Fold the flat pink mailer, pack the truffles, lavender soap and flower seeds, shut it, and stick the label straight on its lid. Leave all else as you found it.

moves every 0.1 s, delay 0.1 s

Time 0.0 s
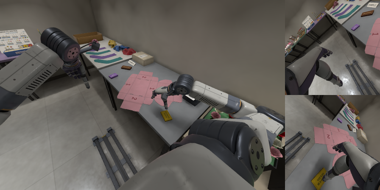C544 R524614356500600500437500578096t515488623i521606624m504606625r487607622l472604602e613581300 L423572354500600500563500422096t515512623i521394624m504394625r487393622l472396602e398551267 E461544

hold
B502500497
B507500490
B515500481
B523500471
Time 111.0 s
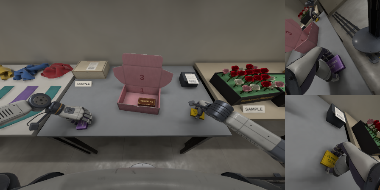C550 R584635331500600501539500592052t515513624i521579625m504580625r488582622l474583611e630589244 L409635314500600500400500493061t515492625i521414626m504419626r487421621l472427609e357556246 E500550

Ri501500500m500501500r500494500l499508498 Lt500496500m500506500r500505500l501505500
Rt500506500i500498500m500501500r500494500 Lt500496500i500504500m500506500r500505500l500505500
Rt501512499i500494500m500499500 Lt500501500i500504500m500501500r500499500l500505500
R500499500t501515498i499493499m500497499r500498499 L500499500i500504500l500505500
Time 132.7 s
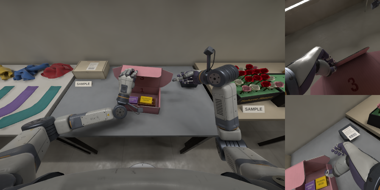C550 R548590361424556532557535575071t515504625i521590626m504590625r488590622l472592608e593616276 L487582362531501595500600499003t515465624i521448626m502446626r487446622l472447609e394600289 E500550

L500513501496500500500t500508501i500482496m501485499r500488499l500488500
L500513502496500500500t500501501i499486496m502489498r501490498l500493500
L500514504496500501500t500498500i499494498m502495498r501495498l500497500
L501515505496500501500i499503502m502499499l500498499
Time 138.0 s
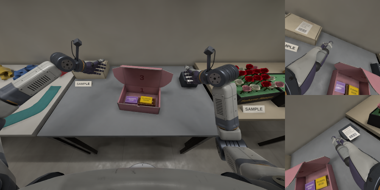C550 R548590361424556532557535575029t557603575i527643597m504652603r482644598l461619590e593616276 L445590377583556509533465412030t556396574i527357597m504347602r482355597l460378586e370569280 E500550

R481502522505498518500 L524502514500501482500
R477503525506499520500t500500499 L528502515500500480500r500499498
R475503522505499517500 L530502512500500483500r500499498
R475501516504500512500 L528502507500500487500
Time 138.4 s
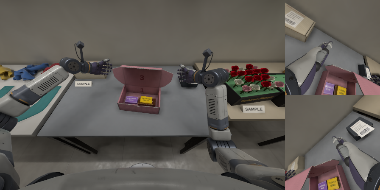C550 R541589368414538533548541578029t556604575i526643597m505653602r482645597l461620589e583621275 L453590381592538509525460412030t556396574i527357597m504347602r483356599l460378585e374575284 E500550

R478500509502500507500 L523500502
R483500504 L517500499500500498500l500500501
R491500501 L509499499
hold
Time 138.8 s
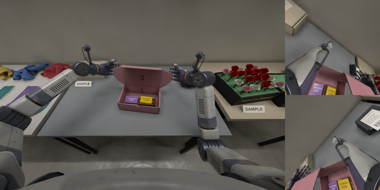C550 R530589374409523534540544580029t556603574i526643597m505653602r482645597l461620589e575624276 L465590383597524508518456412030t556396574i527357597m504347602r483358601l460377585e379579288 E500550

hold
R495500500 L505500499
R491500501501501499500 L509500498
R490500500 L510500496
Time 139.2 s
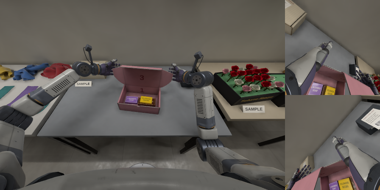C550 R529590374409523534541544580029t556603574i526643597m505653602r482645597l461620589e574624277 L466590383597524508518456412030t556396574i527357597m504347602r483358601l460377586e379579288 E500550

R492500498 L508500495500499499500l500500499
R494500495 L506500494
R495500493 L503501492500500500500
R494501490500501500500 L502501489
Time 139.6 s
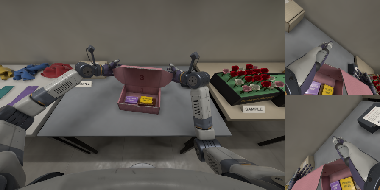C550 R526590374409523535542543580029t556603574i526643597m505653602r482645597l461620588e572624276 L470590382597523509519456412030t556396574i527357597m504347602r483358601l460378586e379580288 E500550

R493501488l499502496 L503501486500499500500
R489501485500503501500e502504490 L507501483500496500500l500501501
R485501485500505501500l499502496e505504490 L511501481500495500500
R482501486500505501500l500502496e498504492 L516501482500496499500l500500501
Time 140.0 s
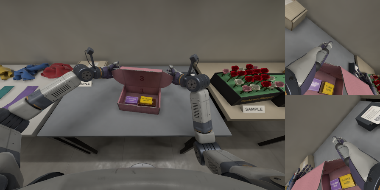C550 R524590369410524537544543579029t556603574i526643597m505653602r482645597l460621587e572626273 L470590376596524512521457413030t556396574i527357597m504347602r483358601l460378585e377580285 E500550

R482502490500504501500l500503495e496503495 L516501485500496499500
R488502495l500503495e498502497 L511502492l500499500
R495501499500501501500l499502495e500501499 L505501498
Rl499502495 Ll500500499
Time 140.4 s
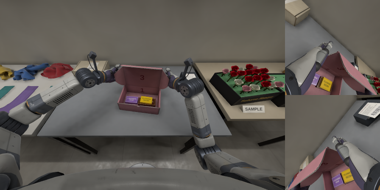C550 R518590365412523542548543576029t556603574i526643597m505653602r482645597l461622586e572627271 L475590370596524517526457414030t556396574i527357597m504347602r483358601l460377585e377582284 E500550

Rl499502494
R499501500500501500500l499503493 L503500500500499500500l500499499
R495501501499504500500l500501496 L507500500499497500500l500499500
R489500501498508501500l500499502e490500505 L513500501498496500500e508505508
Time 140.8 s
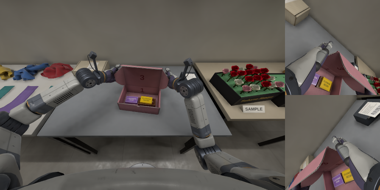C550 R517590365413523543549543576029t556603574i526643597m505653602r482645597l460624582e572627271 L475590370596524517526457414030t556396574i527357597m504347602r483358601l460377584e377582284 E500550

R485500502498509501500e494498508 L516500500498494500500l500500499e511507510
R484500502500507500500e498496509 L517500498500493500500l501500500
R485500504502503500500l500499502e498497506 L514501497501492499500
R487502505503499500500 L509502497503492499500l500501501
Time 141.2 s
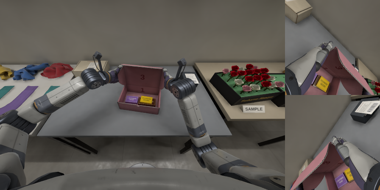C550 R512590366418524552556544570029t556604574i526643597m505653602r482645597l460623584e570626274 L480590370594524525533455417029t556396574i527357597m504347602r483358601l460376584e381585287 E500550

R489505502508495499500 L505505492509492499500r499498497
R492509496514493498500t500499502 L503509487514493498500r499498497
R493513488518495498500t500499503l501499501 L503512482518496498500
R494516483520497498500t497500504 L503515479521499498500t498501502r499498497
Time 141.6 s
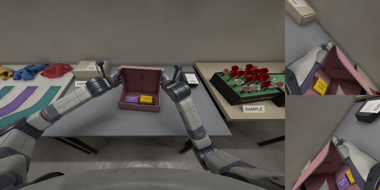C550 R510591366416518551554535577029t557604572i526643597m505653602r482645597l460623584e572628270 L481592368590519539543465417029t557396573i527357597m504347602r483356600l460377585e383594283 E500550

R494519481520498497500t499499504 L503517479520501499500r498498496
R494520480517498496500t495500504l500499502 L503519479518502501500t497501503r498498496
R496523480511498492500t494500504l500500501 L501521479513502506500t500502504r498498495e508526465
R497525481506498488500t492501504 L500523479507502511500t501502504e501513474
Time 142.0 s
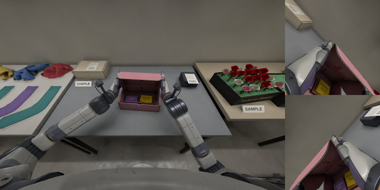C550 R509597358416507553554509584030t561603572i526643597m505653602r482645597l461623585e575632251 L480597360590507543544490411029t556396572i527357597m504347602r483356599l460377585e385608267 E500550

R498525482502498486500t493501504l500500499 L499523481503501513500r500499497e494500484
R500526483499498485500t494499505 L499524482502502515500t496501505r501500500e490494489
R500527484498498485500 L499526484501502515500t494501505r501502503e490493492
R500528485498498486500 L500527485500502514500t496502505r501501503
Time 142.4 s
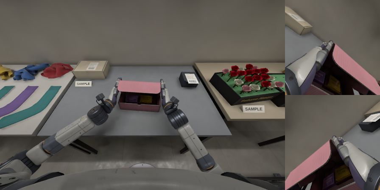C550 R510606350417520553553494585029t556604573i526643597m505653602r482645597l461622586e580632241 L478606352588519543543505410029t557396573i527357597m504347602r482354595l460377585e383610258 E500550

R498528486499498490500t498498504e508496484 L501526485500502510500t498502505r500500501
R497527487t496499504e503497483 L502525486500502506500t502503504
R498520490499499497500t499498504 L502519489499501504500
R500510494 L500511494t504504505
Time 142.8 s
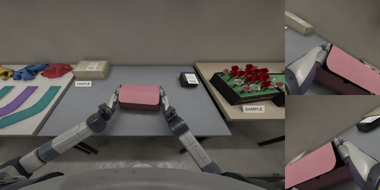C550 R512617344420531552551488585027t550606575i526643597m505653602r482645597l460623585e583630233 L476617345585530543541511410027t549394574i527357597m504347602r482355598l460377585e381609251 E500550

R507500499t504497503 L494499500t506504504
R514493502t505497502 L488492504t507504503
R518489504t505498500 L484489506
R519490504t503501497 L482490506t503500498
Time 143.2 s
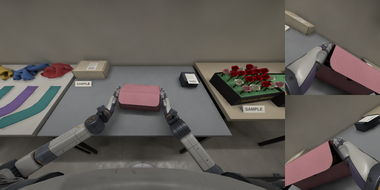C550 R515618342420532551550488586030t552603578i526643597m505653602r482645597l460623585e587629232 L473618344585532542541511409031t553397578i527357597m504347602r482355598l460377585e379607250 E500550

R512494502 L488494503t502499497
L496498501t500498497
Rt501500499 Lt500499498
hold
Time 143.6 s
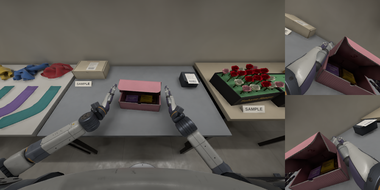C550 R520615343420533551550488586029t556604575i526643597m505653602r482645597l460623585e592627233 L468615346585533542541511409030t556397576i527357597m504347602r482355598l460377585e375603250 E500550

Rt500500499 Lt501500499
R500500500 Lt500500499
R504495502500499496500 L499501505500504500500
R512485505499498489500 L498501515500511499500
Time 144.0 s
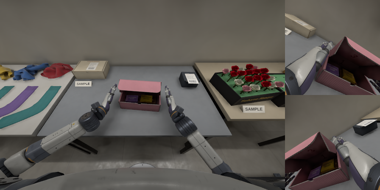C550 R520615343420533551550488586029t555604574i526643597m505653602r482645597l460623585e592627233 L468615346585533541540511409030t556396574i527357597m504347602r482355598l460377585e375603250 E500550

R518477509498497483500 L497501524500517498500
R521473511498496479500e544465545 L496502529499520498500
R522471511498496477500e541459545 L496501530499521498500
R524469511498496476500e535456543 L495500532500521498500
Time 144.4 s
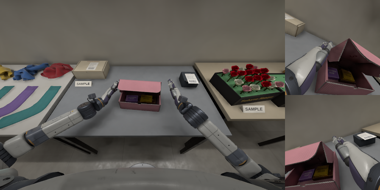C550 R528606347430554546541478588029t555604574i526643597m505653602r482645597l460623585e607617247 L467616355593531518516510402030t555396574i527357597m504347602r482355598l460377585e372594261 E500550

R523469511498496476500e528457539 L495500532500522498500
R524469512498496476500 L496500533500523498500
R524469512497496476500 L497500533499523498500
R523470511497496476500 L498501531499523498500
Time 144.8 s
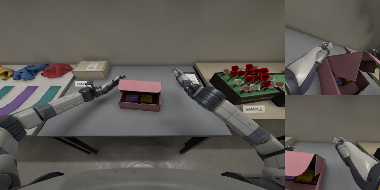C550 R539594351451577541526469591029t556604574i526643597m505653602r482645597l460623585e619599264 L466616368595527486483510402030t555396574i527357597m504347602r482355598l460377585e376583281 E500550

R522471510498496477500 L503502525500525499500
R519475509498496480500 L511504514500526499500
R513483506499498487500 L517503501500523500500
R505493503500499495500 L520502491500518500500
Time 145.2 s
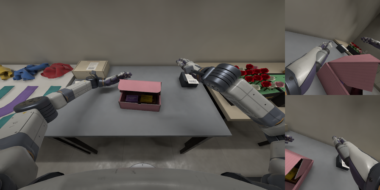C550 R549583355476590536511466593029t556604574i526643597m505653602r482645597l460623585e622585275 L469617375584525452449510415030t555396574i527357597m504347602r482355598l460377585e395582302 E500550

L514502490500511500500
L505500495
hold
hold
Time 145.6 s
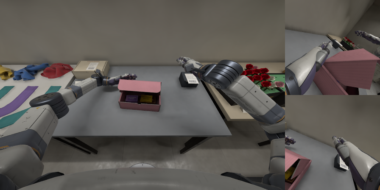C550 R549582356478591535509466593029t556604574i526643597m505653602r482645597l460623585e622584276 L473617372577525442438510422030t555396574i527357597m504347602r482355598l460377585e404583308 E500550

hold
Rt506497502i500498503m500499500
Rt521476515i498490511m500492508r501497504l500500501
Rt519446534i496477521m499478517r502488511l502496506
